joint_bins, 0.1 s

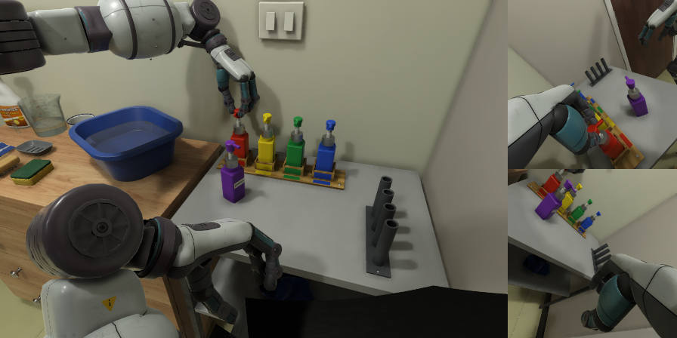R joints 16 -4 -52 138 -67 -115 19, 377 -19 911, 0 -39 -92, 95 -29 13, 50, tips 22 23 154, 30 93 155, 6 93 154. L joints 103 40 -82 62 119 -79 -77, 834 244 987, -2 -1 -100, 8 100 -2, 12, tips 22 -41 153, 31 -76 154, 6 -72 154. Torso joints 479. Base. Camera 163 -145 1306, 74 37 -57, 44 -90 -2

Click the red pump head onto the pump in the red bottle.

128 128 128 128 128 128 128 107 128 128 128 128 128 128 128 128 128 127 128 128 127 128 128 127 0 128 128 128 128 128 128 128 128 128 128 128 128 128
